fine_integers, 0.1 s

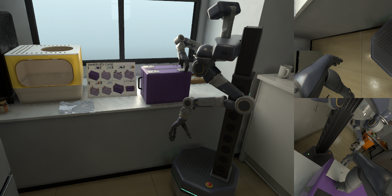R 331 -169 950, 1 1 -100, -71 71 0, 56, tips 15 11 124, 24 82 125, 6 82 125, -10 43 56, -22 42 51. L 128 305 650, -44 26 -86, -90 -4 44, 96, tips 15 12 123, 21 -106 124, 4 -106 125, -13 -107 122, -28 -104 102. Base. Camera -208 1329 1392, 46 -79 -41, -86 -51 3
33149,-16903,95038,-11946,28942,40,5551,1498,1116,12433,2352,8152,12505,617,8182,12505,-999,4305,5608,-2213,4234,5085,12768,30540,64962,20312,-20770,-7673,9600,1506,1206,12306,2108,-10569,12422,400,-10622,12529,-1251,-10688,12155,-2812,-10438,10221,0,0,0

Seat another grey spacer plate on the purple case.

33149,-16898,94986,-11976,29011,-34,5709,1502,1052,12439,2352,8352,12505,617,8382,12505,-1020,4247,5593,-2180,4235,5075,12778,30550,64955,20309,-20770,-7665,9600,1506,1206,12306,2108,-10568,12423,400,-10622,12529,-1252,-10687,12155,-2812,-10438,10221,-6,-4,2
